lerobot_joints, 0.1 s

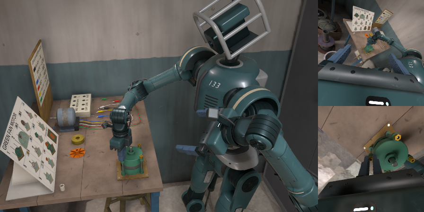R joints 59 24 -68 95 -119 99 103, 456 -79 111, 1 0 -100, -65 -76 -1, 11. L joints 14 74 37 107 -48 90 -2, 347 343 505, 39 -81 -43, -72 -56 40, 110. Torso joints 498. Base. Camera 653 940 973, -29 -81 -51, -94 34 0
{"right_j1.pos": 58.7, "right_j2.pos": 23.5, "right_j3.pos": -67.8, "right_j4.pos": 94.6, "right_j5.pos": -118.6, "right_j6.pos": 99.4, "right_j7.pos": 103.3, "right_grip.pos": 10, "left_j1.pos": 13.5, "left_j2.pos": 74.1, "left_j3.pos": 37.3, "left_j4.pos": 107.2, "left_j5.pos": -47.5, "left_j6.pos": 90.4, "left_j7.pos": -2.0, "left_grip.pos": 100, "t1.pos": 497.8, "forward.pos": 0.0, "left.pos": 0.0, "turn_left.pos": 0.0}

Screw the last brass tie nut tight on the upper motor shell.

{"right_j1.pos": 55.9, "right_j2.pos": 22.5, "right_j3.pos": -63.9, "right_j4.pos": 94.5, "right_j5.pos": -121.2, "right_j6.pos": 102.0, "right_j7.pos": 128.9, "right_grip.pos": 6, "left_j1.pos": 13.5, "left_j2.pos": 74.1, "left_j3.pos": 37.4, "left_j4.pos": 107.3, "left_j5.pos": -47.5, "left_j6.pos": 90.4, "left_j7.pos": -1.9, "left_grip.pos": 100, "t1.pos": 497.9, "forward.pos": -0.1, "left.pos": -0.1, "turn_left.pos": 0.0}
